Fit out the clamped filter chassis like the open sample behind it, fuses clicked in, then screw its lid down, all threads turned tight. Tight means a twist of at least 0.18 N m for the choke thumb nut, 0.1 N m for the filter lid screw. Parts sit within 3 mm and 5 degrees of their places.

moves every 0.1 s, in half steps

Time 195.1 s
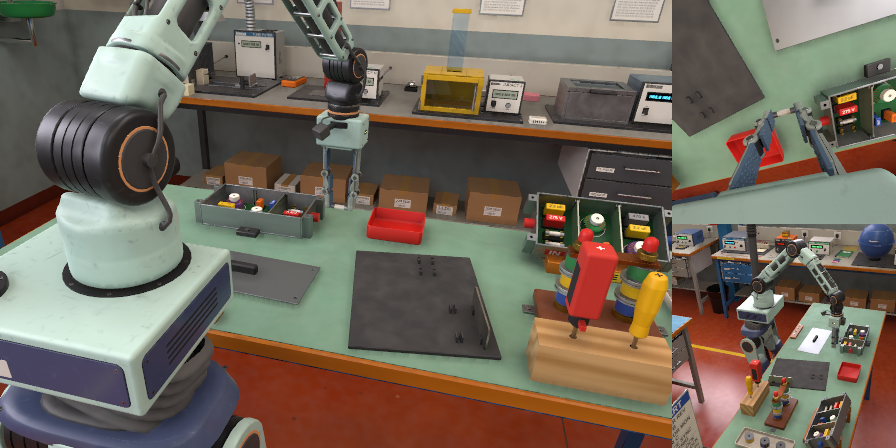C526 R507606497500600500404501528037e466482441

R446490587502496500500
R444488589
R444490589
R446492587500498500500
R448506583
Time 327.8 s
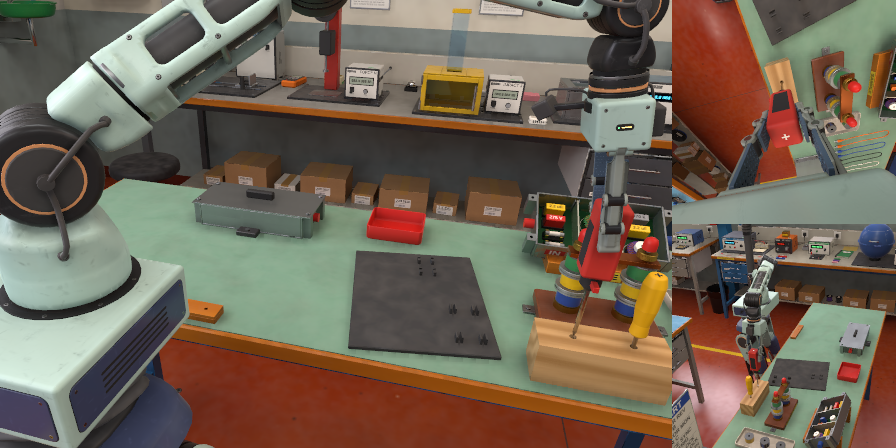C526 R594572399517598496524500597041e494496405

R498518500
hold
hold
hold
R500502498
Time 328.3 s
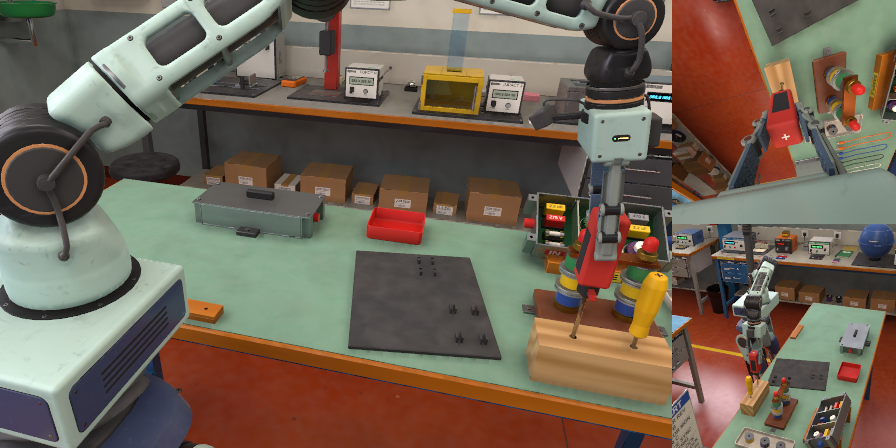C526 R594575399518598496524500597041e494496405

R500510498
R500528500
R500544500
R498548500
R498542500
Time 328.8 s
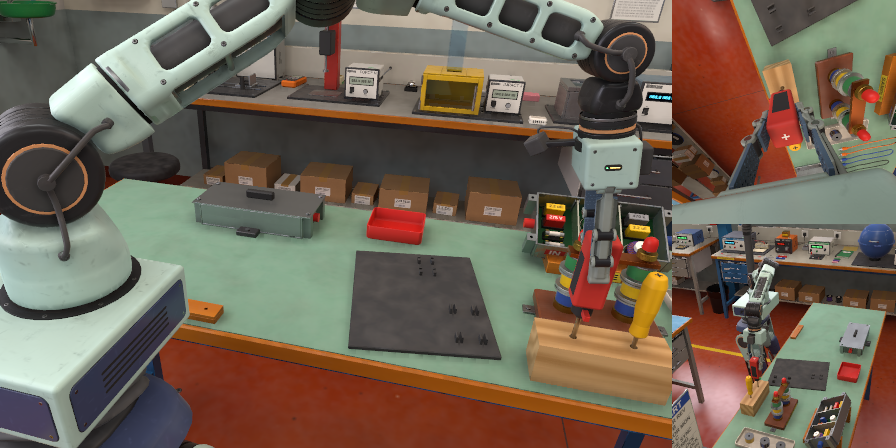C526 R594585399518598496524500597041e495498406

R498528500
R500516500
R500506500
hold
hold
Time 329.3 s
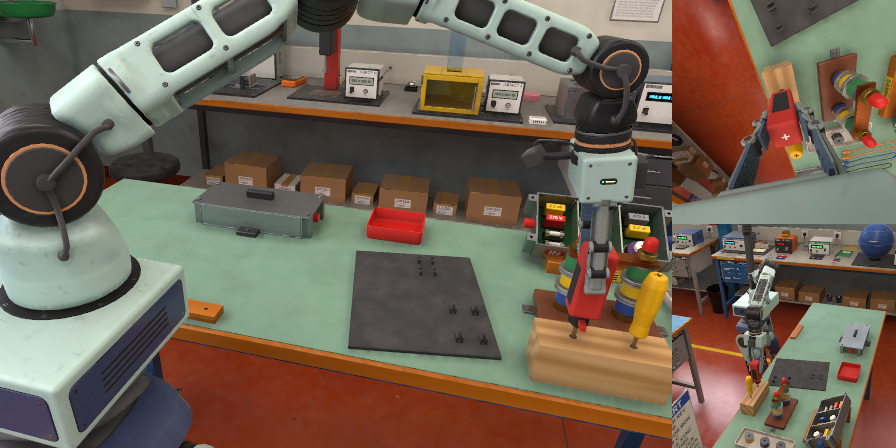C526 R594589399517598496524500597041e496500406

R500502498500500500517
hold
hold
R500500502
hold
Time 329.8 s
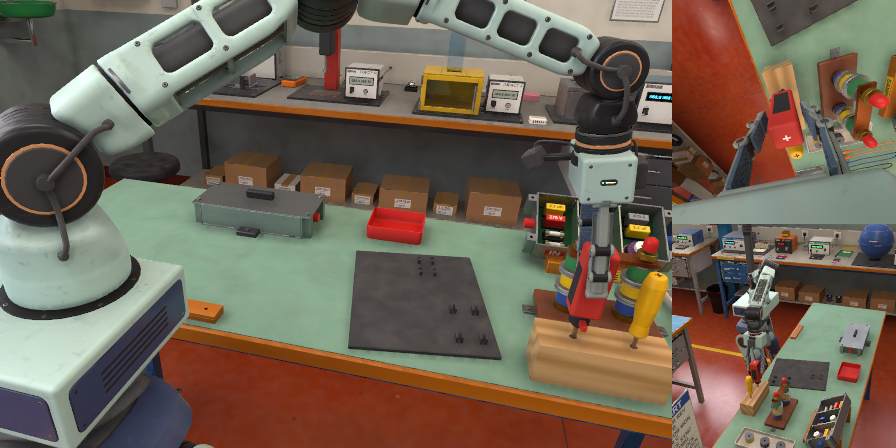C526 R594589399517598496524500597058e496500406

hold
R500492500
R500478500
R500458500
R498440500
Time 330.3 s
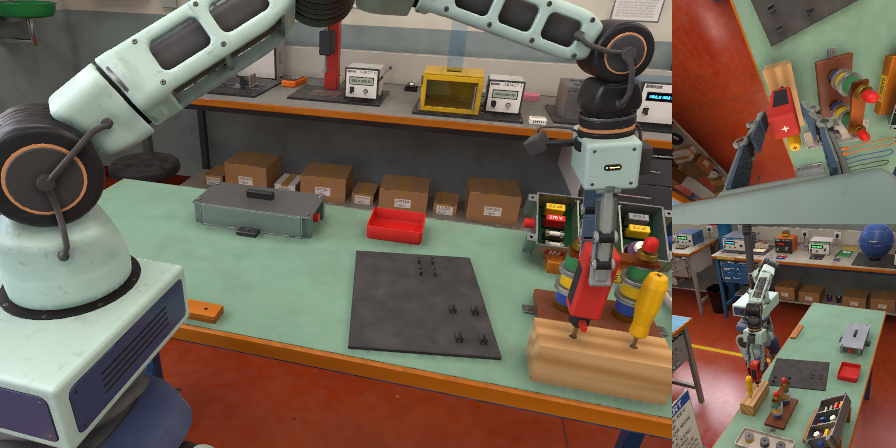C526 R594582400518598496524500597058e496498406

R500432498
R500436498
R500450500
R500462502
R502472502
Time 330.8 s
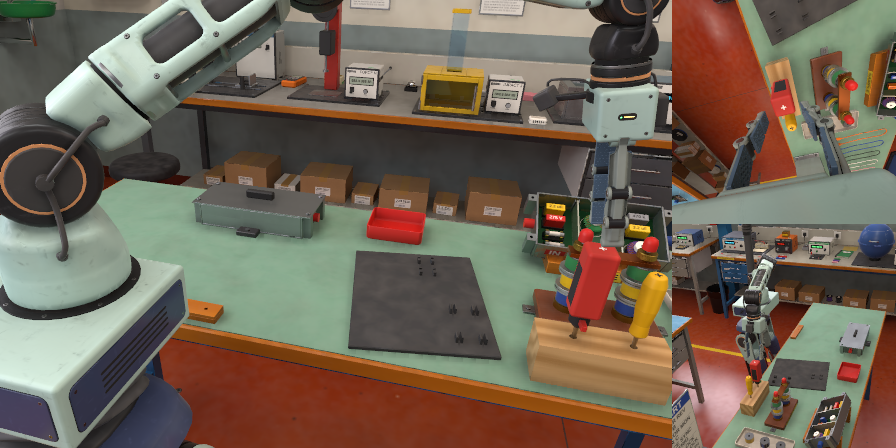C526 R594569399518598496524500597058e494494404

R500482500
R500490500
hold
hold
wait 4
R502502500
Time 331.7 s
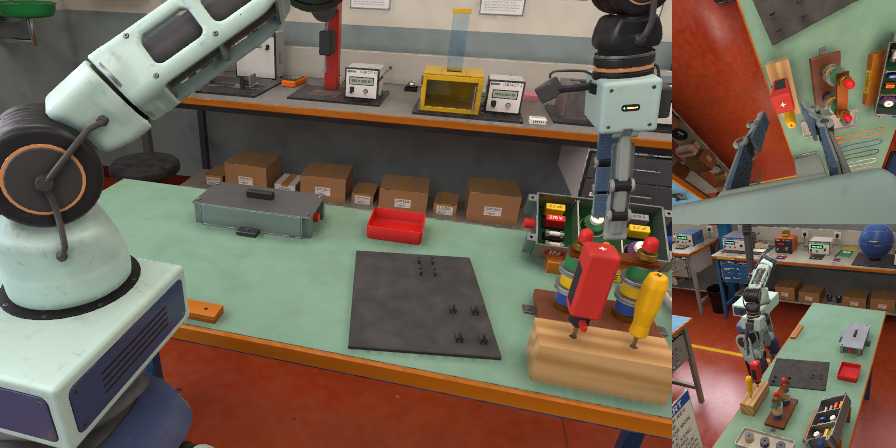C526 R594566399517598496524500597058e494494403

hold
hold
hold
hold
hold
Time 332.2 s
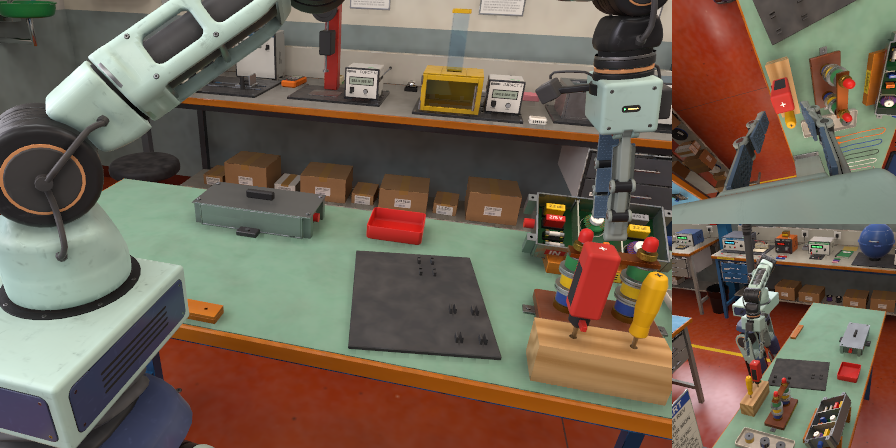C526 R594567399517598496524500597058e494495403

hold
hold
hold
hold
hold
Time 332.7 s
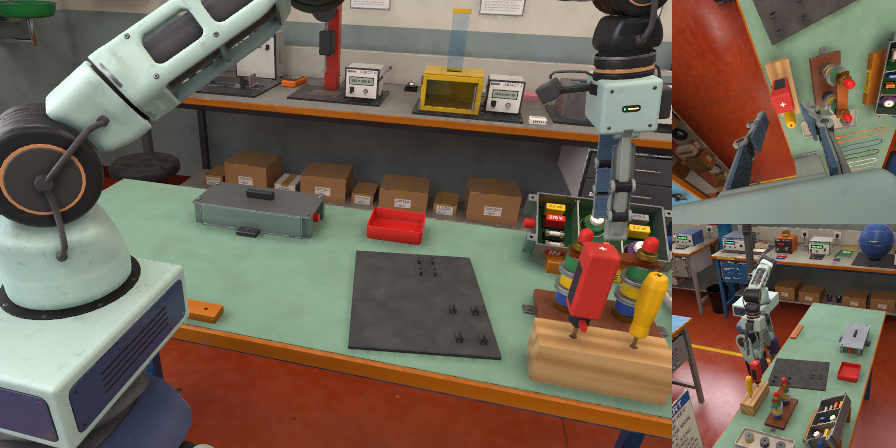C526 R594566399517598496524500597058e494495403

done
